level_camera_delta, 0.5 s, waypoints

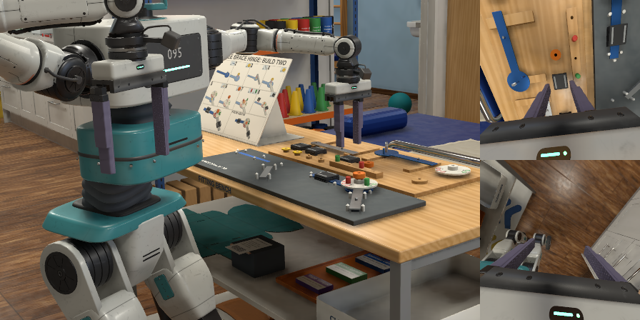R -187 283 1194, 0 100 0, -54 0 -84, 128. L 282 449 1976, 0 100 0, -84 0 -55, 50. Base. Camera 522, -1 24 97, 100 4 0

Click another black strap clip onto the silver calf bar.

R500500500 L499545499501499500500
